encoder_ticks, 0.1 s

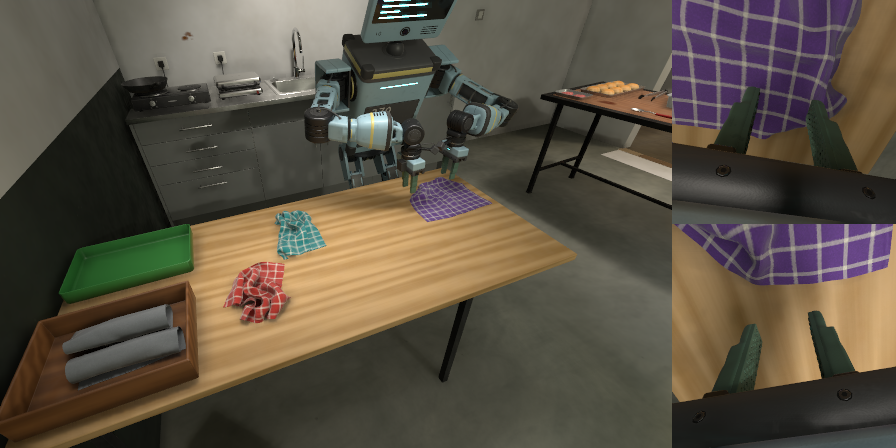R joints 107 34 -91 102 -96 83 -21, 488 -125 87, 0 5 -100, 100 0 0, 42. L joints 92 29 -77 110 -108 95 -13, 435 86 70, 0 -5 -100, -100 0 0, 42. Torso joints 424. Base. Camera 1365 -726 681, -76 27 -59, 36 93 -4
3267,2431,1014,3213,952,2997,1810,42,3090,2381,1175,3301,824,3131,1906,42,424,0,0,2048

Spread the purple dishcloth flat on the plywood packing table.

3259,2399,1013,3152,947,2989,1782,42,3098,2391,1181,3235,829,3116,1832,42,424,0,0,2048
